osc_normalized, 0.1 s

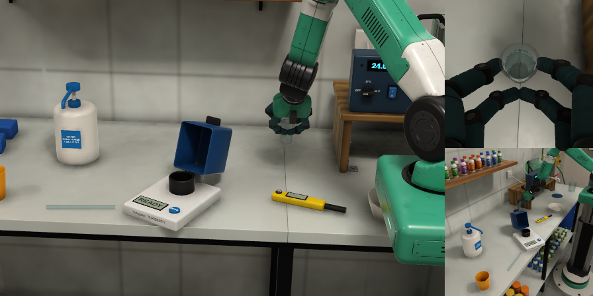R 320 -519 121, 5 -62 -79, -100 -7 0, 34, tips 18 -24 147, 18 26 147, -18 6 141, -18 -6 141. Camera 401 1233 853, 4 -91 -42, -100 -6 2

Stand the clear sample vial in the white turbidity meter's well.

[0.063, 0.126, 0.018, -0.003, -0.002, -0.015, 0.69, 0.000, 0.000, 0.000, 0.000, 0.000, 0.000, 0.000, 0.000, 0.000, 0.000, 0.000, 0.000]
